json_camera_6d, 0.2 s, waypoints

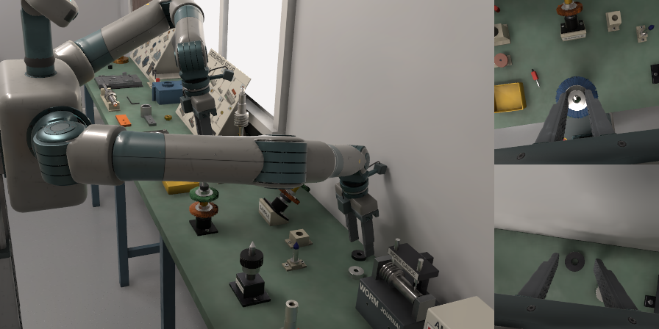R 297 207 1559, 19 84 50, 37 41 -83, 64. L -104 -39 1581, 12 87 48, 37 41 -83, 31. Base. Camera 1730, 5 -90 -43
{"right": {"position": [0.297, 0.207, 1.559], "rotation": [0.909, -0.343, 0.239, 0.374, 0.414, -0.830], "gripper": 0.064}, "left": {"position": [-0.104, -0.039, 1.581], "rotation": [0.923, -0.277, 0.267, 0.365, 0.414, -0.834], "gripper": 0.031}, "base": [0.000, 0.000, 0.000]}

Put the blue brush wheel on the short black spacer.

{"right": {"position": [0.297, 0.206, 1.560], "rotation": [0.906, -0.351, 0.236, 0.375, 0.411, -0.831], "gripper": 0.064}, "left": {"position": [-0.110, -0.034, 1.576], "rotation": [0.920, -0.276, 0.279, 0.375, 0.410, -0.831], "gripper": 0.021}, "base": [0.000, 0.000, 0.000]}
